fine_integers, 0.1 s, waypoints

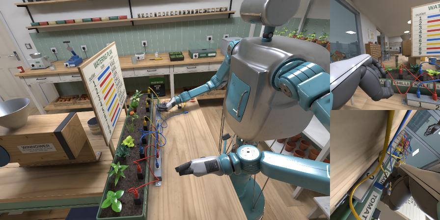R 546 -254 70, 97 -20 -11, 20 98 4, 0, tips 13 38 105, 18 54 112, 6 45 62. L 441 335 171, 63 -43 -65, -76 -50 -41, 12, tips 17 -28 106, 17 -66 108, 6 -44 74. Base. Camera 481 696 652, 1 -84 -54, -100 3 -7
54560,-25360,7022,2043,16681,-1158,0,1348,3819,10505,1826,5396,11163,633,4520,6248,44105,33486,17071,23707,-15586,13167,1196,1719,-2785,10630,1738,-6570,10771,604,-4391,7390,0,0,0

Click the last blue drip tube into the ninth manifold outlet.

54134,-26146,4822,2039,17015,-1391,0,2048,6069,8955,2526,2796,8612,633,4447,6307,44299,33401,17032,23718,-15593,13137,1237,1682,-2735,10640,1706,-6570,10760,566,-4404,7319,-4,16,0
